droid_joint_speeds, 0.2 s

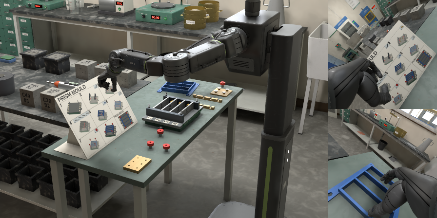R joints 65 43 -98 73 35 -69 131, 592 -358 877, 21 5 -98, 29 -96 1, 68, tips 12 -1 105, 20 79 106, 5 80 105, -9 33 56, -18 33 50. L joints 72 79 -76 98 83 -49 5, 532 404 1081, 0 -1 -100, -97 26 0, 11, tips 14 -23 91, 14 -56 92, 6 -37 62, -8 -34 56, -18 -33 50. Torso joints 842. Base. Camera -555 1891 1815, 44 -80 -41, -88 -48 -1

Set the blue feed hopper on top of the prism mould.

[0.03, -0.11, -0.11, -0.45, 0.23, 0.18, 0.09, 0.16, 0.000, 0.000, 0.000, 0.000, 0.000, 0.000, 0.000, 0.000, 0.000, 0.000, 0.000, 0.000, 0.000, 0.000, 0.000, 0.01, 0.00, 0.01, 0.01, 0.00, -0.01, 0.00, 0.86, 0.000, 0.000, 0.000, 0.000, 0.000, 0.000, 0.000, 0.000, 0.000, 0.000, 0.000, 0.000, 0.000, 0.000, 0.000, -0.006, 0.000, 0.000, 0.00]
